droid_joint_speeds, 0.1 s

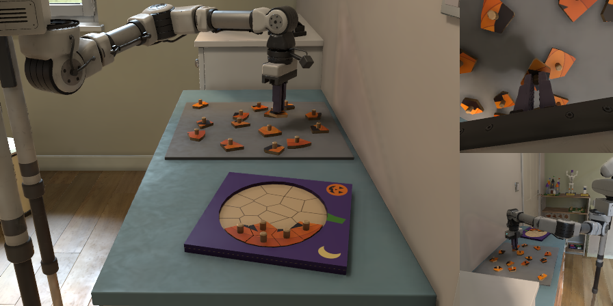R joints -44 101 88 91 79 93 1, 786 -19 852, -1 0 -100, -74 -67 0, 9. Torso joints 506. Base. Camera 342 -1174 1229, 24 89 -38, 96 -26 -1

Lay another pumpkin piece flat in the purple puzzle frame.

[0.29, 0.15, 0.00, 0.19, -0.16, -0.04, -1.31, 1.00, 0.000, 0.000, 0.000, 0.00]
